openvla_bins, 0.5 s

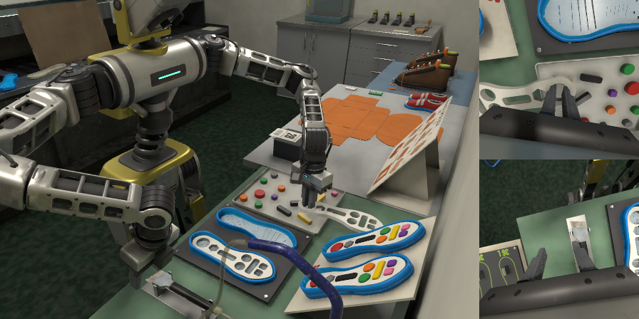R -194 237 754, -24 74 62, 55 -43 72, 50. L 198 129 1042, 1 86 50, -62 -39 68, 12. Base. Camera 1512, -1 -86 -51

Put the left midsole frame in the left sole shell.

128 128 128 128 128 128 116 44 118 146 128 134 131 40 128 128 128
